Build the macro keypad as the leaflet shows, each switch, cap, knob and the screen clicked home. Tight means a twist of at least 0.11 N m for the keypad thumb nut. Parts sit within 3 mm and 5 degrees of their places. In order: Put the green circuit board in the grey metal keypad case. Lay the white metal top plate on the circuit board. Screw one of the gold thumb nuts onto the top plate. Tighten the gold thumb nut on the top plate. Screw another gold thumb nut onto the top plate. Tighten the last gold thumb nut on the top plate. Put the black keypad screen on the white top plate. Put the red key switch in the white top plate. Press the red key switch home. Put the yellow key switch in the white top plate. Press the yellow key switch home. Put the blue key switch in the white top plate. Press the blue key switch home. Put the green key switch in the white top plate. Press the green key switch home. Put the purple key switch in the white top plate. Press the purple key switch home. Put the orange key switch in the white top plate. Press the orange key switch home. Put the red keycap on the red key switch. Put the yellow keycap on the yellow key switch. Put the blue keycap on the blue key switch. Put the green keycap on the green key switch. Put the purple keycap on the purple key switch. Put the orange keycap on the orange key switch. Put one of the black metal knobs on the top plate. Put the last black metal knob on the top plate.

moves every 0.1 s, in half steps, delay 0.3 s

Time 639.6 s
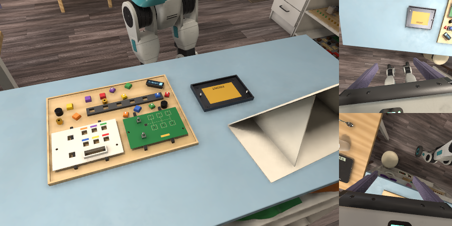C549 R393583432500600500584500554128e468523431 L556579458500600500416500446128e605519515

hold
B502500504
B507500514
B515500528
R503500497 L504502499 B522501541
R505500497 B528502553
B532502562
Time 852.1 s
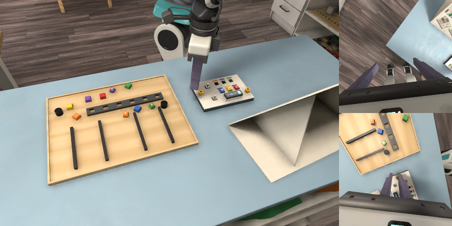C549 R518618382500600500525500597022e569506414 L628579477500600500458500409128e638519551

R428508479500546502500
R428508479500546502500
R443514482498538500500
R465522489498522500500
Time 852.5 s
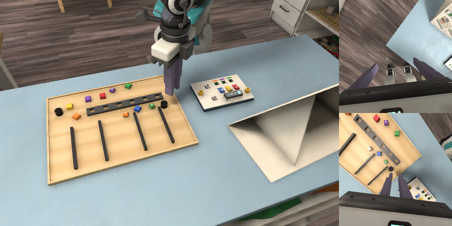C549 R501619377501600500558500582022e558511402 L628579477500600500458500409128e638519551

R485520495500510500500
hold
hold
hold
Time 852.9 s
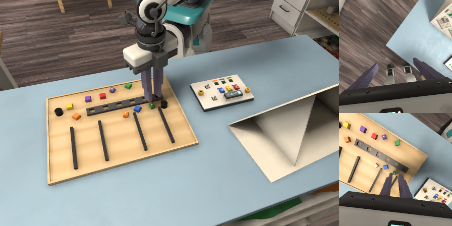C549 R489623374500600500578500563022e549515395 L628579477500600500458500409128e638519551

hold
R500516498498502502500
R500532498498504502500e495510495
R500534498e488510492
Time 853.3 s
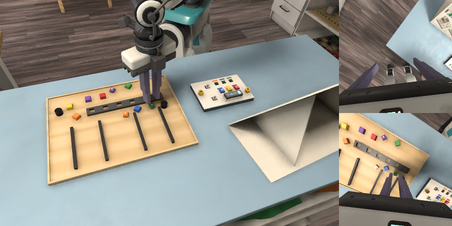C549 R488624373500600500579500562022e548516395 L628579477500600500458500409128e638519551

R500528500500502500500
R500518500
R502508500
R500504500
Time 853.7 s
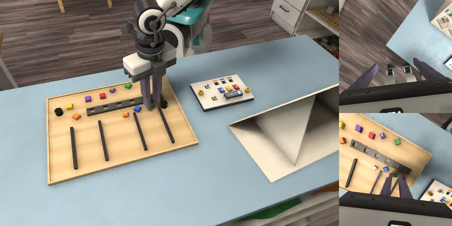C549 R488629373499600500580501560022e547518394 L628580477500600500458500409128e638519551

hold
hold
R500498500500500500497
R500498500500500500496
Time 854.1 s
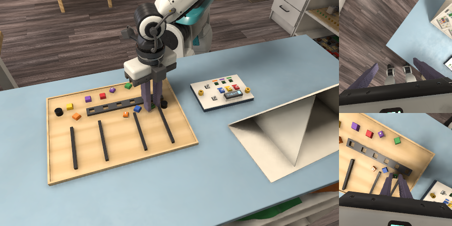C549 R489632373499600500580501560022e546519393 L628579477500600500458500409128e638519551

hold
hold
R500500500500500500497
hold
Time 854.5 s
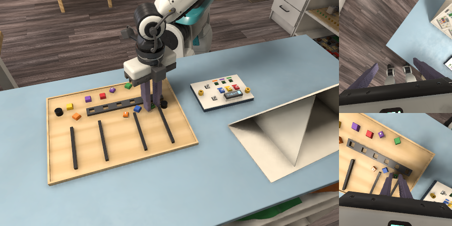C549 R488631373499600500580501560022e546519393 L628579477500600500458500409128e638519551

R500500500500500500497
hold
hold
R500500500500500500496
R500500500500500500508
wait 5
R502478500500500500490
R507456503500498500500
R523446511500490500500
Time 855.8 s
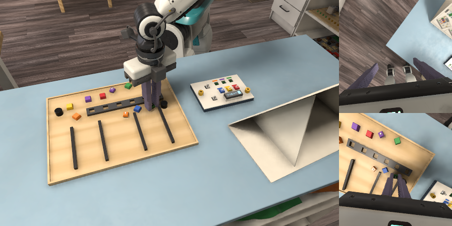C549 R488631373499600500580501560015e546519393 L628579477500600500458500409128e638519551

R537450518500478500500
R555466527502468500500
R569482532502462500500
R575488534502458500500
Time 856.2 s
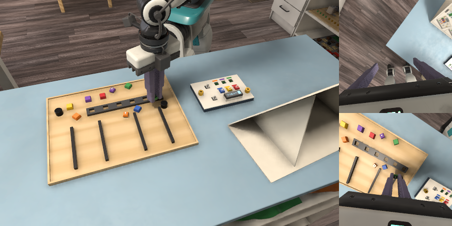C549 R492622375499600499577501564015e550515396 L628579477500600500458500409128e638519551

R575490534502458500500
R575492534502458498500
R576492536502458498500
R576494536502458500500
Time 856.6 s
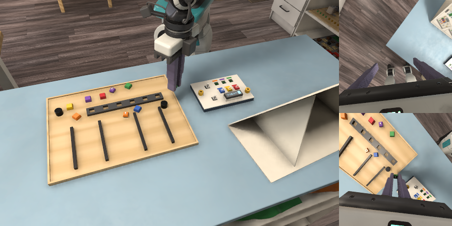C549 R507618381499600499554501584015e562508406 L628579477500600500458500409128e638519551

R575494534500458500500
R575496534500458500500
R576498536502458500500
R575498534502458498500e526484568
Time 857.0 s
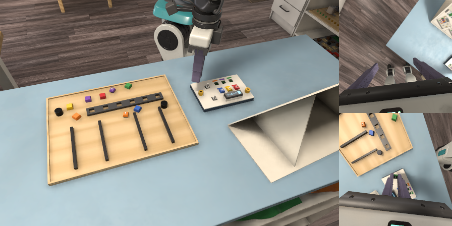C549 R523616389499600500525500597015e573504420 L628579477500600500458500409128e638519551

R575500534500458498500e519486567
R569504532500460500500
R561512527502462500500
R545526519502474498500
